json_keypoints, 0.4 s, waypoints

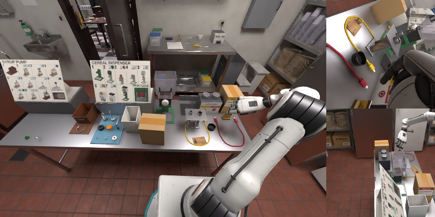R 592 -335 132, 45 3 -89, -2 100 2, 57, tips 21 13 177, 21 120 178, 9 62 106, -14 57 94, -31 55 84. Base. Camera 22 156 778, 68 2 -73, 3 -100 0
{"arm": {"points": [538.8, -338.6, 239.1, 593.0, -373.5, 130.9, 591.8, -297.0, 132.7], "thumb": [21.2, 12.9, 176.7], "index": [21.1, 119.6, 178.0], "middle": [8.6, 61.8, 106.0], "ring": [-14.2, 56.6, 93.7], "little": [-30.5, 55.2, 84.5]}, "base": [0.0, 0.0, 0.000]}

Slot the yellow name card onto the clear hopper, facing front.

{"arm": {"points": [597.8, -336.9, 165.2, 650.9, -373.6, 57.0, 649.8, -296.9, 57.6], "thumb": [21.2, 12.7, 176.7], "index": [21.1, 119.7, 178.0], "middle": [8.6, 62.0, 106.3], "ring": [-14.3, 56.6, 93.7], "little": [-29.8, 55.3, 84.1]}, "base": [-0.2, -0.1, 0.000]}
